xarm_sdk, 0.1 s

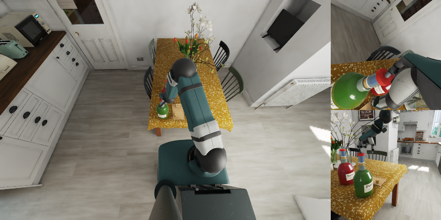R 580 172 319, 12 -12 -99, 87 49 5, 36, tips 15 11 124, 13 81 124, 7 43 74. Camera 1 170 1150, 50 -1 -86, -3 -100 0
arm.set_servo_cartesian([579.9, 171.6, 318.6, 177.4, 9.5, 118.9])
arm.set_gripper_position(318)
arm.move_thumb(15.0, 11.1, 124.4)
arm.move_index(13.3, 80.6, 124.2)
arm.move_middle(6.6, 43.3, 74.0)

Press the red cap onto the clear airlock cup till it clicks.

arm.set_servo_cartesian([579.0, 168.0, 302.7, 179.9, 9.2, 119.3])
arm.set_gripper_position(328)
arm.move_thumb(15.3, 10.9, 124.4)
arm.move_index(15.9, 82.4, 125.6)
arm.move_middle(6.7, 43.7, 73.5)
